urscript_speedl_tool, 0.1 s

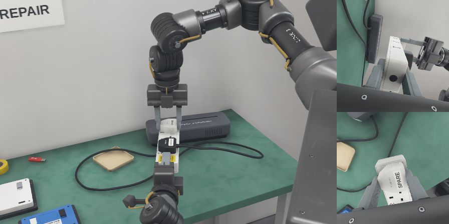R -14 570 1014, 1 100 1, 100 -1 -5, 47. L -21 604 869, 5 -1 100, -1 -100 -1, 32. Camera 735, -1 46 89, 100 3 0

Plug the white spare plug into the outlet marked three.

speedl(in_tool([0.000, 0.000, 0.000, 0.00, 0.00, 0.00]), a=5) # right
rq_move(84) # right
speedl(in_tool([0.000, 0.000, 0.000, 0.00, 0.00, 0.00]), a=5) # left
rq_move(254) # left
